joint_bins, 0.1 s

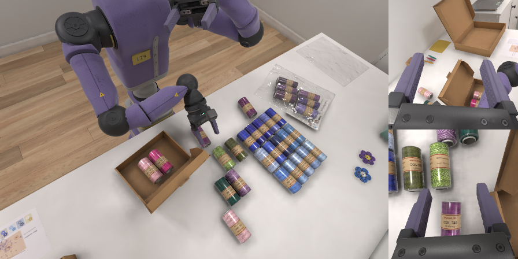R joints 71 14 -84 110 22 -96 -93, 407 29 131, 70 2 -71, 1 -100 -2, 54. L joints 84 35 -27 140 -114 72 23, 306 -2 463, 57 -82 -7, -78 -51 -35, 68. Torso joints 310. Camera 587 -216 678, -36 35 -87, 60 80 8

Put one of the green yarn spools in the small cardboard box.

126 115 127 99 125 141 123 203 129 128 128 128 128 128 128 255 127
